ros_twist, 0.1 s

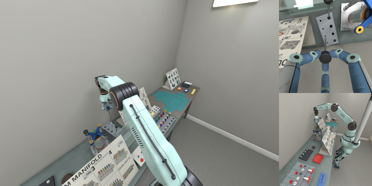R 633 -127 275, 0 0 -100, 61 79 0, 23, tips 0 -20 146, 17 9 146, -17 9 146. Base. Camera 30 143 804, 57 -63 -53, -74 -67 0

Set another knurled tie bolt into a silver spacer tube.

twist: {linear: {x: -0.025, y: 0.039, z: 0.122}, angular: {x: 0.00, y: -0.01, z: 0.45}}
gripper: {position: 0.009}
thumb: {thumb_x: 0.000, thumb_y: 0.000, thumb_z: 0.000}
index: {index_x: 0.000, index_y: 0.000, index_z: 0.000}
middle: {middle_x: 0.000, middle_y: 0.000, middle_z: 0.000}
cmd_vel: {linear: {x: 0.000, y: 0.000}, angular: {z: 0.00}}
